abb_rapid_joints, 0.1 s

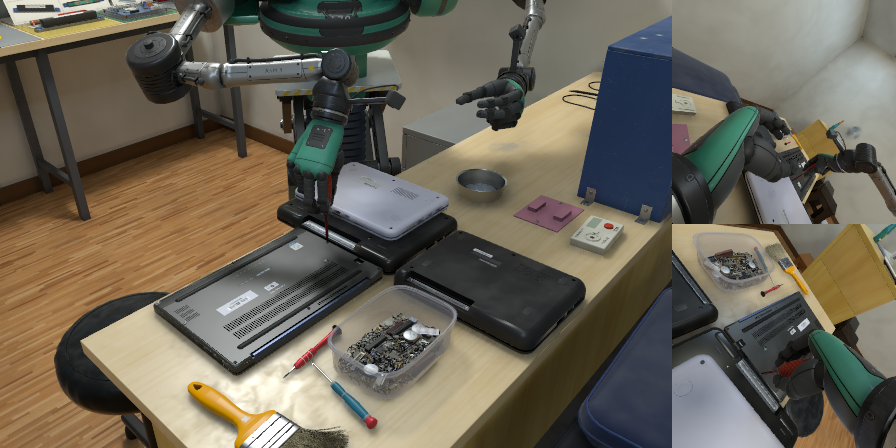R joints 72 29 -77 105 38 -104 96, 492 -73 95, -13 1 -99, 86 -50 -11, 9, tips 15 33 124, 23 58 125, 6 56 125, -10 43 56, -22 42 51. L joints -66 58 31 138 41 22 95, 363 211 207, 37 -93 -2, -93 -36 -3, 42, tips 15 -18 124, 23 -75 126, 6 -75 125, -10 -40 66, -21 -39 60. Torso joints 227. Base. Camera 1373 -137 584, -85 8 -51, 11 99 -2
T_ROB_R: MoveAbsJ [72.0,29.2,-76.9,105.3,38.0,-103.9,96.4], vmax, fine, tool0;
T_ROB_R: g_MoveTo 9.4;
T_ROB_R: Set_thumb [15.3,32.7,124.1];
T_ROB_R: Set_index [23.5,58.1,125.1];
T_ROB_R: Set_middle [5.9,56.2,124.5];
T_ROB_R: Set_ring [-9.8,43.5,55.8];
T_ROB_R: Set_little [-21.6,42.3,50.6];
T_ROB_L: MoveAbsJ [-66.2,58.5,31.5,137.7,41.0,22.1,94.9], vmax, fine, tool0;
T_ROB_L: g_MoveTo 41.8;
T_ROB_L: Set_thumb [14.5,-18.1,124.5];
T_ROB_L: Set_index [23.2,-74.8,125.6];
T_ROB_L: Set_middle [5.9,-74.9,125.4];
T_ROB_L: Set_ring [-10.2,-40.4,66.1];
T_ROB_L: Set_little [-21.4,-38.8,59.6];
Set_torso [227.4];
Set_base [0.0,0.0,0.0];

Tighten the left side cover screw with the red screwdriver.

T_ROB_R: MoveAbsJ [71.7,28.3,-76.9,104.3,37.8,-105.5,98.1], vmax, fine, tool0;
T_ROB_R: g_MoveTo 0.6;
T_ROB_R: Set_thumb [17.1,49.1,119.0];
T_ROB_R: Set_index [21.6,47.7,121.3];
T_ROB_R: Set_middle [5.9,52.1,122.8];
T_ROB_R: Set_ring [-9.9,43.6,55.7];
T_ROB_R: Set_little [-21.2,42.4,50.5];
T_ROB_L: MoveAbsJ [-66.2,58.5,31.4,137.7,41.0,22.0,94.9], vmax, fine, tool0;
T_ROB_L: g_MoveTo 42.0;
T_ROB_L: Set_thumb [14.6,-18.2,124.5];
T_ROB_L: Set_index [23.2,-74.9,125.5];
T_ROB_L: Set_middle [5.9,-75.0,125.4];
T_ROB_L: Set_ring [-10.2,-40.5,65.6];
T_ROB_L: Set_little [-21.1,-38.8,59.6];
